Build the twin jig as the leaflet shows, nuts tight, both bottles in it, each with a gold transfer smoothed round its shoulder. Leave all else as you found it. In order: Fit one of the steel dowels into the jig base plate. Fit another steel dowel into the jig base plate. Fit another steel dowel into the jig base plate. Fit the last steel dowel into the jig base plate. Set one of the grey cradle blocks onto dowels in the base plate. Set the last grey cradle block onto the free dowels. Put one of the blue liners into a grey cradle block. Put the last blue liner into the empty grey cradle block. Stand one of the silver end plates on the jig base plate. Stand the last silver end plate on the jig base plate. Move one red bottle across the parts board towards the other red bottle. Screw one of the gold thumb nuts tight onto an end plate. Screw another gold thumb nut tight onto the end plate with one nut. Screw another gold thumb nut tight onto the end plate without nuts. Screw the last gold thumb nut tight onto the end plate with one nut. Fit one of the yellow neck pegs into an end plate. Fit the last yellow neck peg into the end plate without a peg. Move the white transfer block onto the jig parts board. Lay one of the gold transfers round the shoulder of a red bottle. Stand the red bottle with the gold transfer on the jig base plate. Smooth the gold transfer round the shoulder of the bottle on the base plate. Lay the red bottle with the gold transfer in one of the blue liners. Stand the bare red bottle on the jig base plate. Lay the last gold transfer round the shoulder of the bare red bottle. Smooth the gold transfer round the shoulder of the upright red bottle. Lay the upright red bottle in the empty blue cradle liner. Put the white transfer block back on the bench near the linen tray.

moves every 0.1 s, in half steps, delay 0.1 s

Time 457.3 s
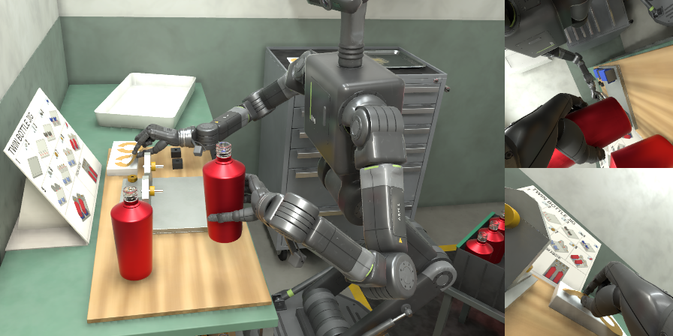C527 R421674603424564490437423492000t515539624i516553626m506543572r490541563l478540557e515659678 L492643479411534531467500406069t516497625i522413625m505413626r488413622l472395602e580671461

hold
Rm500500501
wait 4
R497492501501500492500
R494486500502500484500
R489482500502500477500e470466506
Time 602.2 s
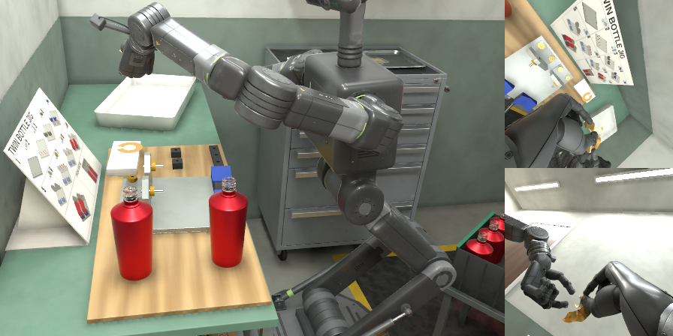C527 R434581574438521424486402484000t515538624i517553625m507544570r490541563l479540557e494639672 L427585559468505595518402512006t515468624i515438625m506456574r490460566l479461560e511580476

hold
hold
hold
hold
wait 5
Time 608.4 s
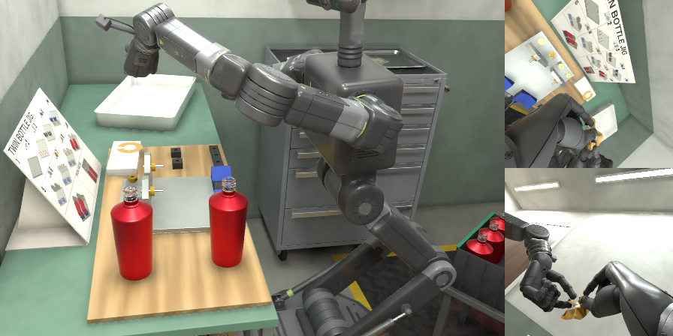C527 R434581574438521424486402484000t515538624i517553625m507544570r490541563l479540557e494639672 L430586561468505594518402512000t515462625i516444625m506456574r490460566l479461560e512579475

L511498493
L508498495
hold
L503496497
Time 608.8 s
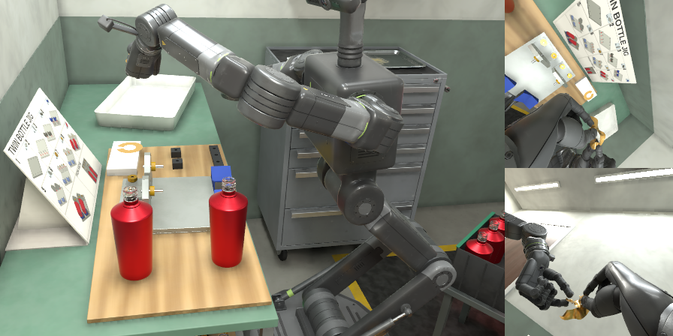C527 R434581574438521424486402484000t515538624i517553625m507544570r490541563l479540557e494639672 L431586560468505594518402512000t515462625i516444625m506456574r490460566l479461560e513579474

hold
hold
L503498499
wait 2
Lt500496499
hold
Lt501496499
hold
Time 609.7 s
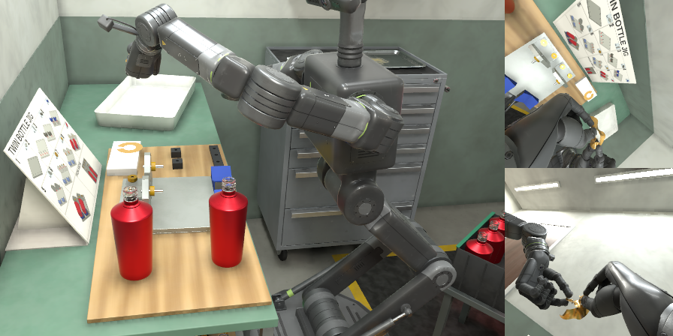C527 R434581574438521424486402484000t515538624i517553625m507544570r490541563l479540557e494639672 L431586560468506595518402512000t515459624i516444625m506456574r490460566l479461560e513579474

Lt500498499
hold
hold
hold
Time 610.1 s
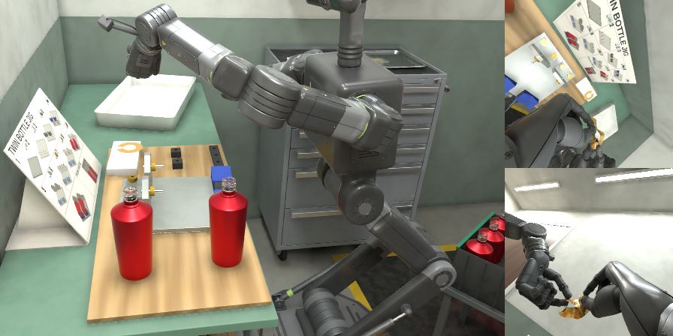C527 R434581574438521424486402484000t515538624i517553625m507544570r490541563l479540557e494639672 L431586560468506595518402512000t516457623i516444625m506456574r490460566l479461560e513579474

hold
hold
hold
hold
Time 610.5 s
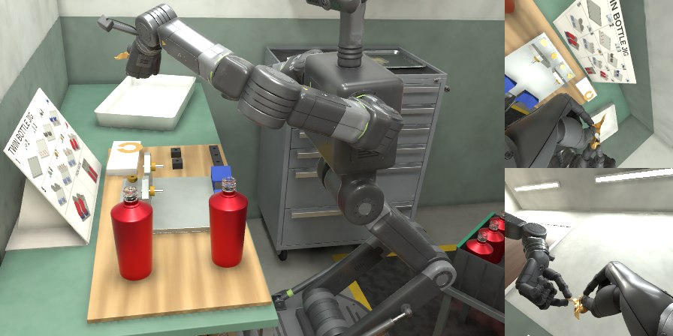C527 R434581574438521424486402484000t515538624i517553625m507544570r490541563l479540557e494639672 L431586560468506595518402512000t516457623i516443625m506456574r490460566l479461560e513579474

L506498496
L506496494
L506494494
L508496495
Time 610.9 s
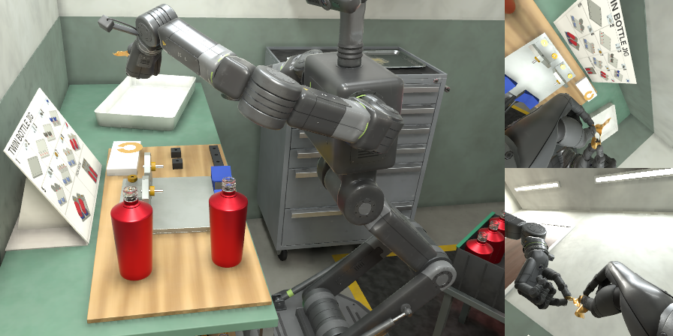C527 R434581574438521424486402484000t515538624i517553625m507544570r490541563l479540557e494639672 L431585559468505594518402512000t516457623i516443625m506456574r490460566l479461560e513579473

L508496495
L506496494
L507496492
L507496492
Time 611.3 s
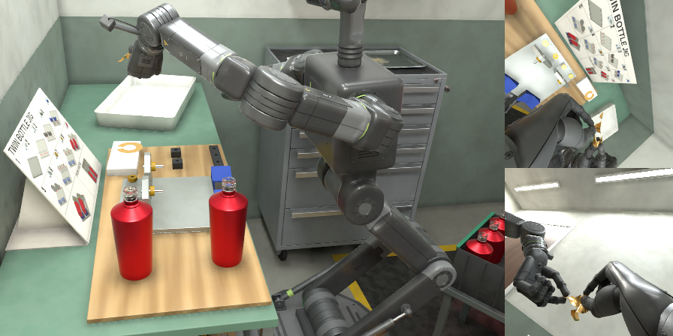C527 R434581574438521424486402484000t515538624i517553625m507544570r490541563l479540557e494639672 L432585559468506595518402512000t516457623i516443625m506456574r490460566l479461560e514579472

L506494494
L508496495
hold
hold
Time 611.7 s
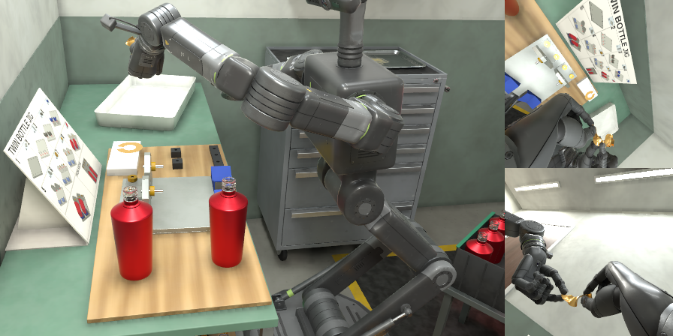C527 R434581574438521424486402484000t515538624i517553625m507544570r490541563l479540557e494639672 L433585557468505594518402512000t516457623i516443625m506456574r490460566l479461560e515579471

hold
hold
hold
hold
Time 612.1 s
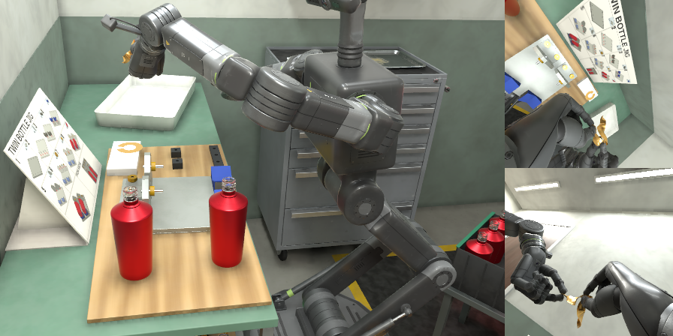C527 R434581574438521424486402484000t515538624i517553625m507544570r490541563l479540557e494639672 L433585557468505595518402512000t516457623i516443625m506456574r490460566l479461560e515579471

hold
hold
hold
hold
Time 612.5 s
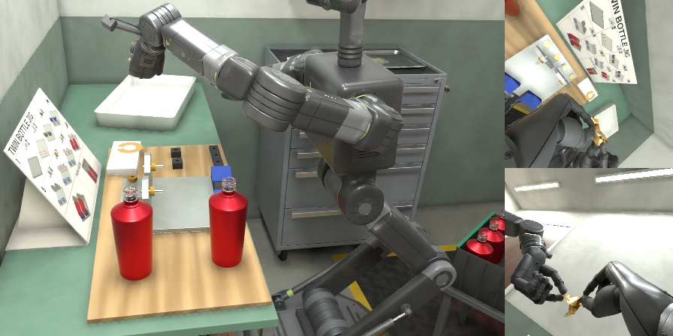C527 R434581574438521424486402484000t515538624i517553625m507544570r490541563l479540557e494639672 L433585557468505595518402512000t516457623i516443625m506456574r490460566l479461560e515579471

L503496499
hold
hold
hold
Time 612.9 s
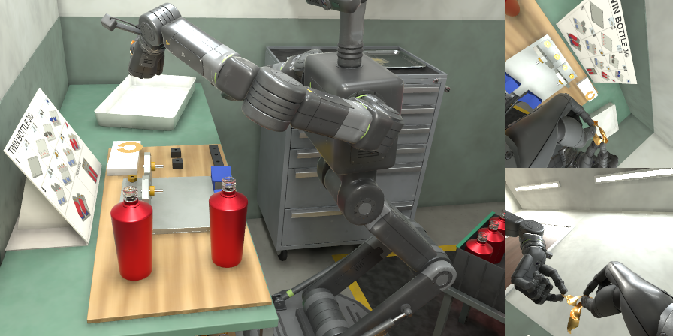C527 R434581574438521424486402484000t515538624i517553625m507544570r490541563l479540557e494639672 L433585557468505595518402512000t516457623i516443625m506456574r490460566l479461560e515579471

hold
hold
hold
hold
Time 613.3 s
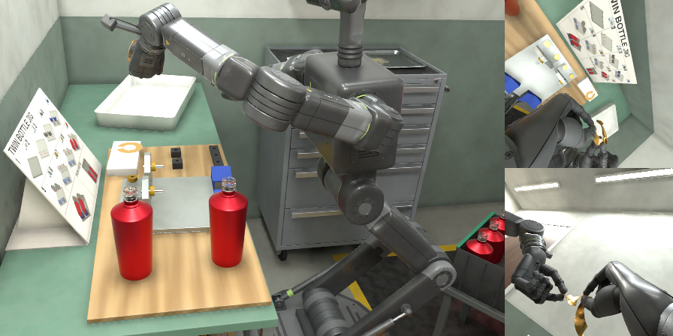C527 R434581574438521424486402484000t515538624i517553625m507544570r490541563l479540557e494639672 L433585557468505595518402512000t516457623i516443625m506456574r490460566l479461560e515579471

hold
hold
hold
hold
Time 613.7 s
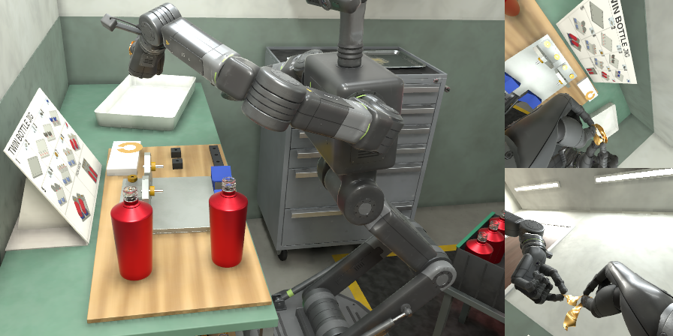C527 R434581574438521424486402484000t515538624i517553625m507544570r490541563l479540557e494639672 L433585557468506595518402512000t516457623i516443625m506456574r490460566l479461560e515579471

hold
hold
hold
hold
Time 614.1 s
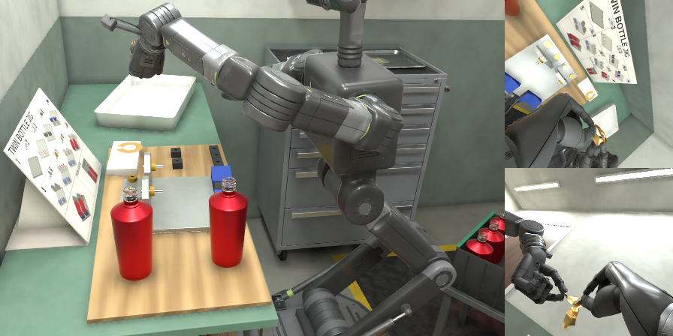C527 R434581574438521424486402484000t515538624i517553625m507544570r490541563l479540557e494639672 L433585557468505595518402512000t516457623i516443625m506456574r490460566l479461560e515579471

hold
hold
hold
hold
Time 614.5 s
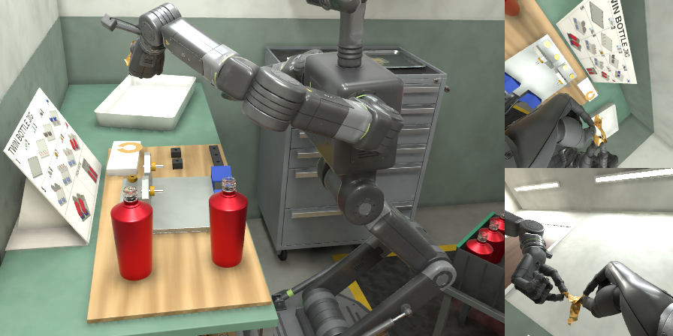C527 R434581574438521424486402484000t515538624i517553625m507544570r490541563l479540557e494639672 L433585557468505595518402512000t516457623i516443625m506456574r490460566l479461560e515579471

hold
hold
hold
hold
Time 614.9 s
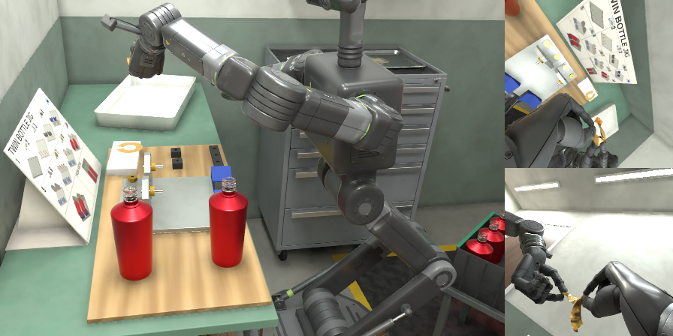C527 R434581574438521424486402484000t515538624i517553625m507544570r490541563l479540557e494639672 L433585557468505595518402512000t516457623i516443625m506456574r490460566l479461560e515579471

hold
hold
hold
hold
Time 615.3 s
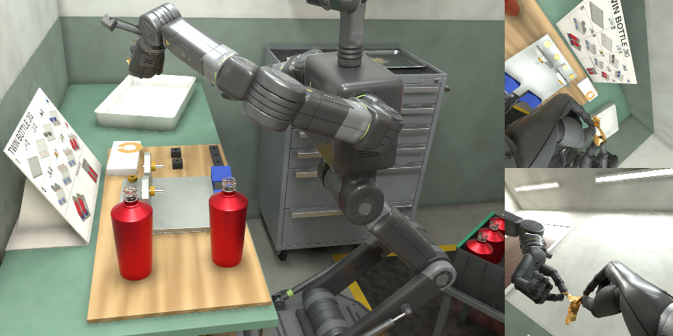C527 R434581574438521424486402484000t515538624i517553625m507544570r490541563l479540557e494639672 L433585557468505595518402512000t516457623i516443625m506456574r490460566l479461560e515579471

hold
hold
hold
hold
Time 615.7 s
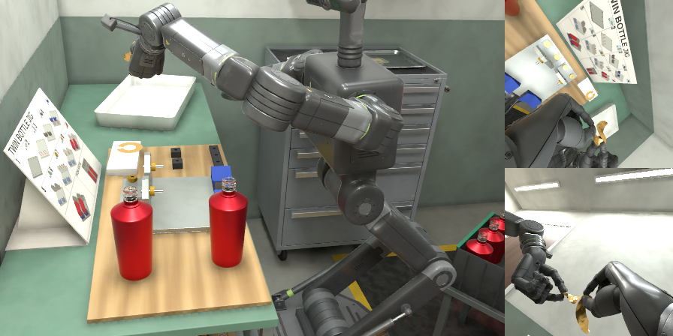C527 R434581574438521424486402484000t515538624i517553625m507544570r490541563l479540557e494639672 L433585557468505595518402512000t516457623i516443625m506456574r490460566l479461560e515579471

hold
hold
hold
hold
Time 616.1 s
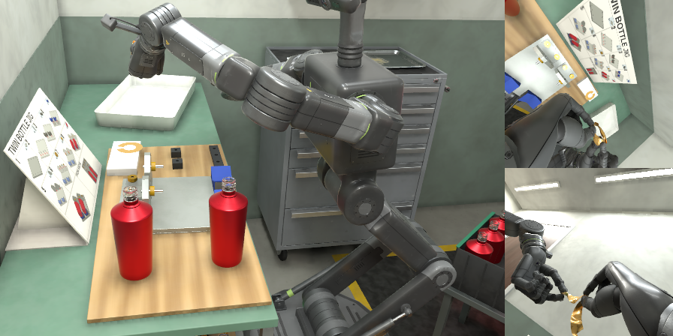C527 R434581574438521424486402484000t515538624i517553625m507544570r490541563l479540557e494639672 L433585557468505595518402512000t516457623i516443625m506456574r490460566l479461560e515579471

hold
hold
hold
hold
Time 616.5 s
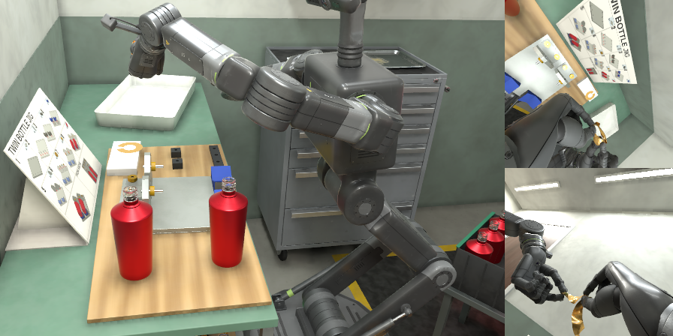C527 R434581574438521424486402484000t515538624i517553625m507544570r490541563l479540557e494639672 L433585557468505595518402512000t516457623i516443625m506456574r490460566l479461560e515579471

hold
hold
Rm500500501
hold
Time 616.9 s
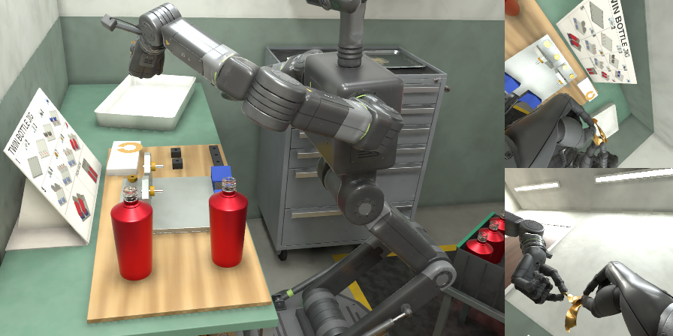C527 R434581574438521424486402484000t515538624i517553625m507544570r490541563l479540557e494639672 L433585557468505595518402512000t516457623i516443625m506456574r490460566l479461560e515579471

Rl500500501
Ri500500501
Rm500500501r500500501
hold
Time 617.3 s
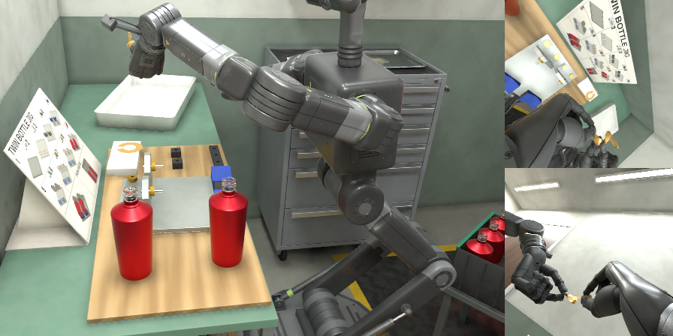C527 R434581574438521424486402484000t515538624i516553625m507544571r490541563l479540557e494639672 L433585557468505595518402512000t516457623i516443625m506456574r490460566l479461560e515579471

hold
hold
Rt500501500
hold
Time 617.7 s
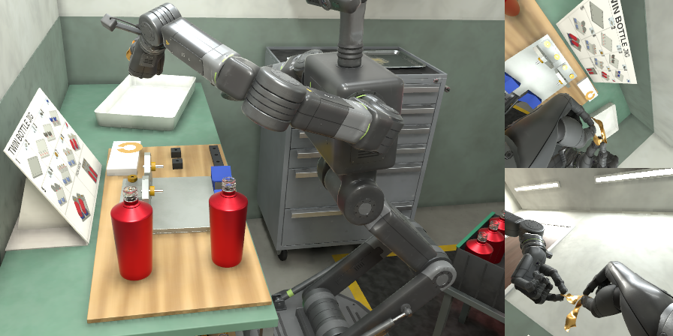C527 R434581574438521424486402484000t515539624i517553626m507544572r490541564l479540557e494639672 L433585557468505595518402512000t516457623i516443625m506456574r490460566l479461560e515579471

hold
Ri500499500
hold
hold
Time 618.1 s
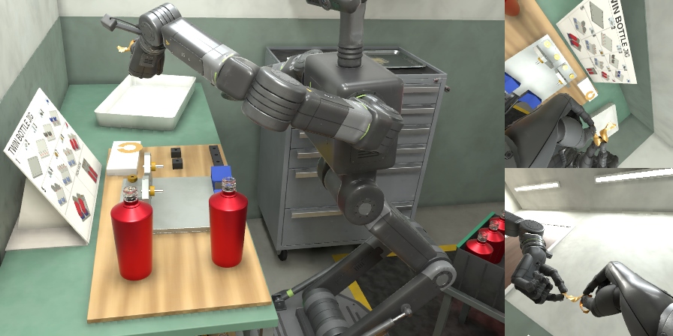C527 R434581574438521424486402484000t515539624i516553626m507544572r490541564l479540557e494639672 L433585557468505595518402512000t516457623i516443625m506456574r490460566l479461560e515579471

Rt500501500i500498499
hold
hold
hold
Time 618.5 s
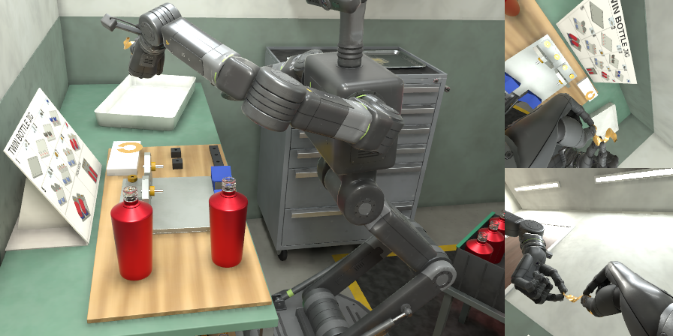C527 R434581574438521424486402484000t515539624i516552625m507544572r490541564l479540557e494639672 L433585557468505595518402512000t516457623i516443625m506456574r490460566l479461560e515579471

hold
hold
hold
hold
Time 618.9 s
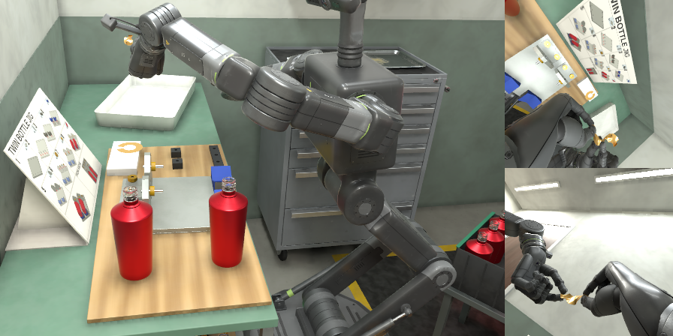C527 R434581574438521424486402484000t515539624i516552625m507544572r490541564l479540557e494639672 L433585557468505595518402512000t516457623i516443625m506456574r490460566l479461560e515579471

hold
hold
hold
hold
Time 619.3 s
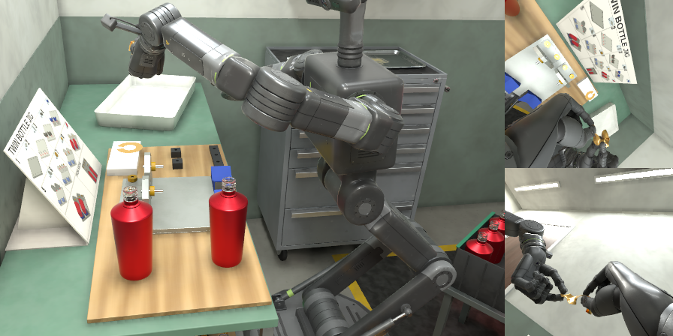C527 R434581574438521424486402484000t515539624i516552625m507544572r490541564l479540557e494639672 L433585557468505595518402512000t516457623i516443625m506456574r490460566l479461560e515579471

hold
hold
hold
hold
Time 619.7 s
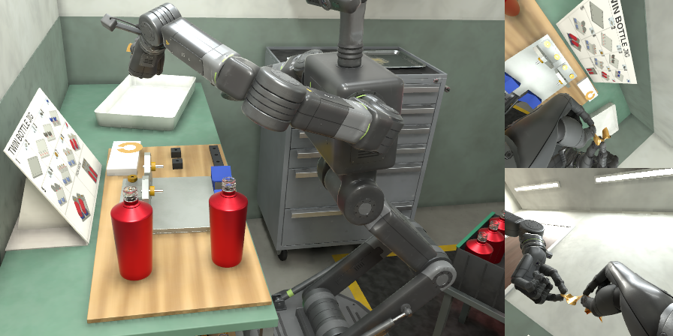C527 R434581574438521424486402484000t515539624i516552625m507544572r490541564l479540557e494639672 L433585557468505595518402512000t516457623i516443625m506456574r490460566l479461560e515579471

hold
hold
hold
hold
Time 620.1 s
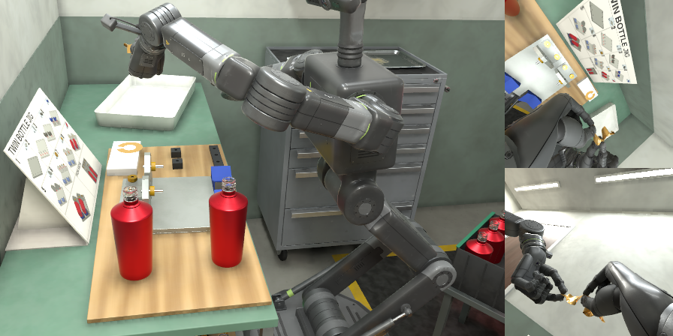C527 R434581574438521424486402484000t515539624i516552625m507544572r490541564l479540557e494639672 L433585557468505595518402512000t516457623i516443625m506456574r490460566l479461560e515579471

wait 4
L504498501t499508501i499498500
L503498503t499512501i499493500
hold
L502496501
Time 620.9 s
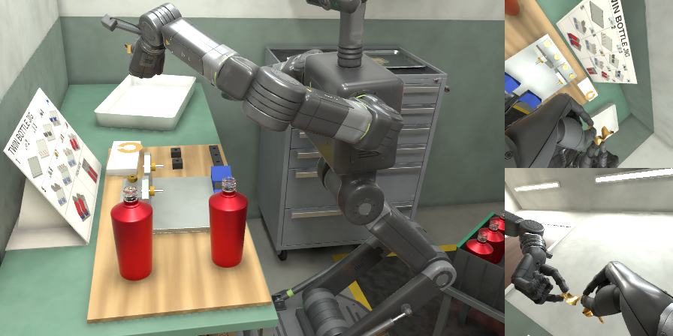C527 R434581574438521424486402484000t515539624i516552625m507544572r490541564l479540557e494639672 L433585558468506595518402512003t515466624i516440625m506456574r490460566l479461560e515579471

hold
hold
L503502497
L503506492
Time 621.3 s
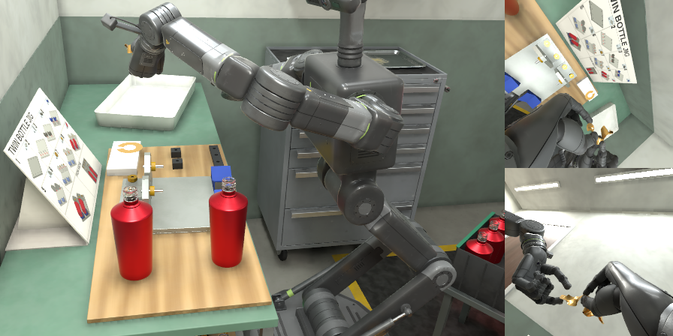C527 R434581574438521424486402484000t515539624i516552625m507544572r490541564l479540557e494639672 L433584558468506595518402512007t515469624i515437625m506456574r490460566l479461560e515579471

L504506489
L507506488
L508506484
L509504480e512500485
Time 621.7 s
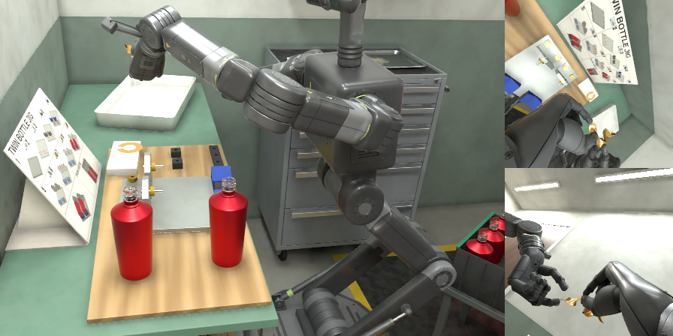C527 R434581574438521424486402484000t515539624i516552625m507544572r490541564l479540557e494639672 L434586556468506595518402512007t515469624i515437625m506456574r490460566l479461560e516580469

L511500474
L513496471
L512496468
L512496472
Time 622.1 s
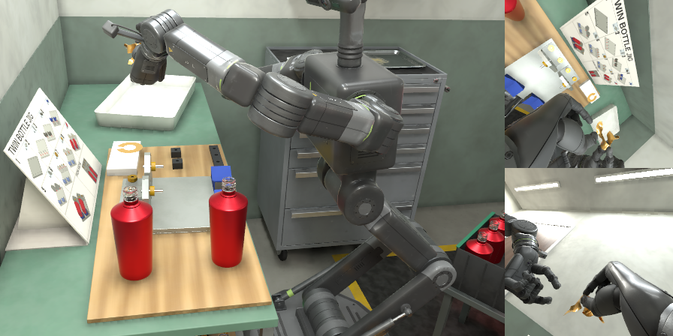C527 R434581574438521424486402484000t515539624i516552625m507544572r490541564l479540557e494639672 L436587551468505594518402512007t515469624i515437625m506456574r490460566l479461560e519581465

L509498482
L505498491
hold
hold
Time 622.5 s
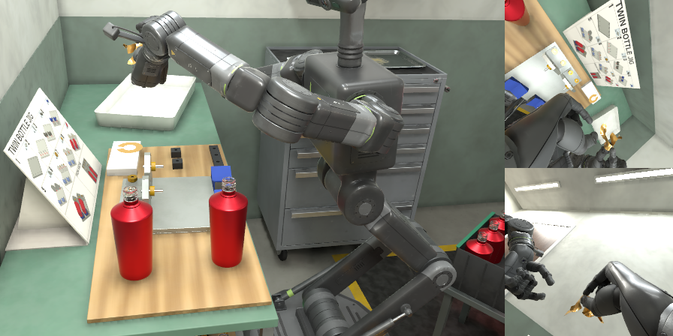C527 R434581574438521424486402484000t515539624i516552625m507544572r490541564l479540557e494639672 L437587547468505595518402512007t515469624i515437625m506456574r490460566l479461560e520581464

hold
hold
hold
hold
L505502504497508501500
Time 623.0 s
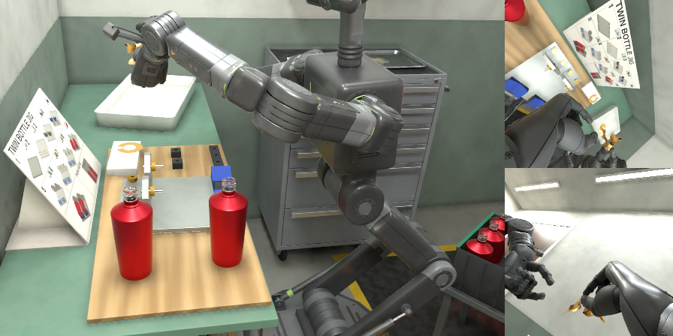C527 R434581574438521424486402484000t515539624i516552625m507544572r490541564l479540557e494639672 L437587547468505595518402512007t515469624i515437625m506456574r490460566l479461560e520581464

L507508509493516502500
L509514516489524502500
L511516521486530503500
L513518524483532505500
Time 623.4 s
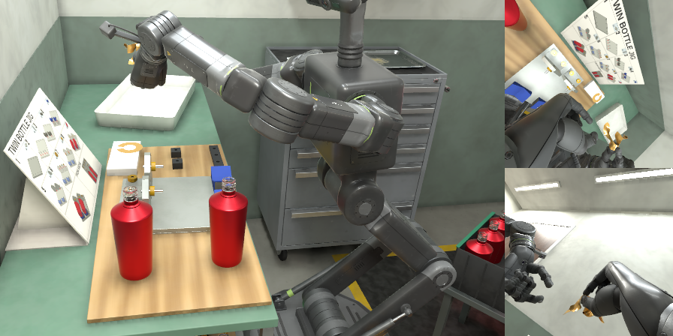C527 R434581574438521424486402484000t515539624i516552625m507544572r490541564l479540557e494639672 L438589550481511597521403515007t515469624i515437625m506456574r490460566l479461560e516583467

L513520524482532504500
L513518524482532504500
L515518524482534502500e476496542
L515520524482534502500e477492545
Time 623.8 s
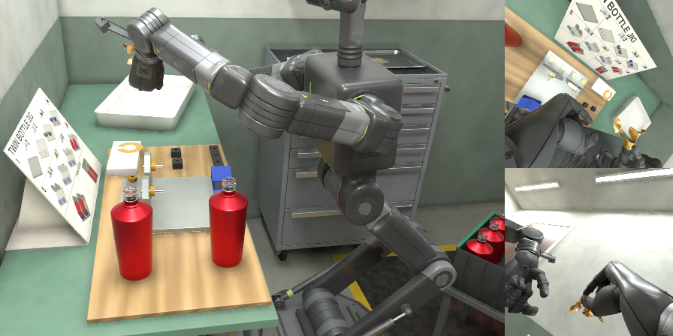C527 R434581574438521424486402484000t515539624i516552625m507544572r490541564l479540557e494640672 L441594555503523597528406522007t515469624i515437625m506456574r490460566l479461560e511582475

L513520524483534505500
L512518526483534505500
L512520526482532504500
L514520526482532504500
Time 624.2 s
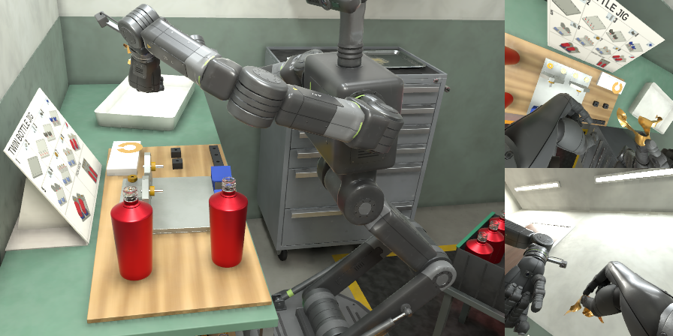C527 R434581574438521424486402484000t515539624i516552625m507544572r490541564l479540557e494639672 L444599560527536590536410525007t515469624i515437625m506456574r490460566l479461560e506582485

L514520526483532505500
L513518524484532503500
L513518522484530503500
L512514519489524502500
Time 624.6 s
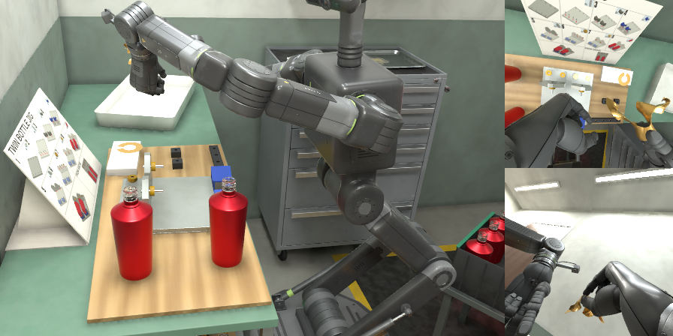C527 R434581574438521424486402484000t515539624i516552625m507544572r490541564l479540557e494639672 L447604565545547576544414527007t515469624i515437625m506456574r490460566l479461560e502581497

L509508512491516501500
L505504504495508502500
L504500501
hold
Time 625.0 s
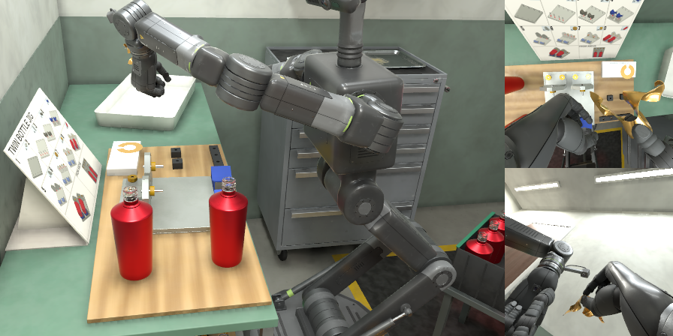C527 R434581574438521424486402484000t515539624i516552625m507544572r490541564l479540557e494639672 L449607568552552568548416527007t515469624i515437625m506456574r490460566l479461560e501581501

L503498499500500500500
hold
hold
hold
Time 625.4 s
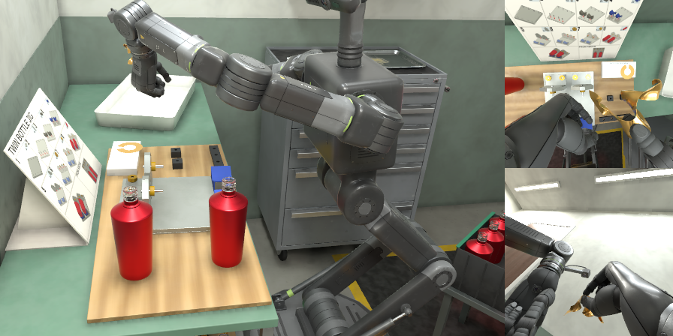C527 R434581574438521424486402484000t515539624i516552625m507544572r490541564l479540557e494639672 L449607568552552568548417527007t515469624i515437625m506456574r490460566l479461560e501581501

hold
L510498491501506504500
L514498484500514511500
L518498475500522517500
